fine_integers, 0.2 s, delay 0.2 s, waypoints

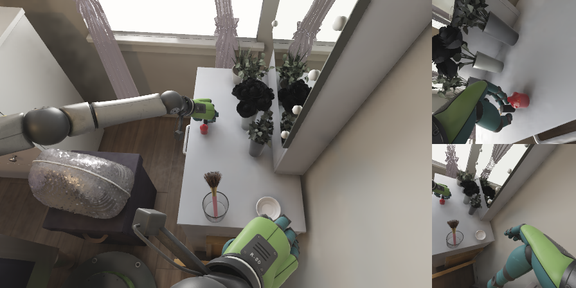R 600 -173 397, 0 0 -100, 98 21 0, 96, tips 15 -12 123, 21 106 124, 4 106 125, -13 107 122, -28 104 102. L 785 315 28, 18 36 -91, -89 46 0, 20, tips 15 -29 124, 24 -64 125, 6 -64 125, -10 -41 66, -21 -40 60. Camera 526 -188 824, 26 42 -87, 86 -51 2
60027,-17315,39652,-19776,-24405,-2,9600,1492,-1201,12307,2112,10563,12425,394,10631,12533,-1256,10666,12163,-2816,10434,10224,78492,31454,2753,-14389,23666,3077,1951,1540,-2947,12424,2366,-6379,12539,638,-6418,12502,-1006,-4054,6633,-2136,-3952,5956

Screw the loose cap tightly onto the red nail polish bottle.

60041,-17306,39645,-19776,-24406,0,9600,1492,-1200,12307,2113,10562,12425,393,10631,12533,-1256,10666,12164,-2816,10434,10224,78479,31522,2658,-14390,23667,3076,698,1544,-3559,12428,2373,-5600,12546,638,-5665,12503,-1013,-4082,6596,-2141,-3860,5989
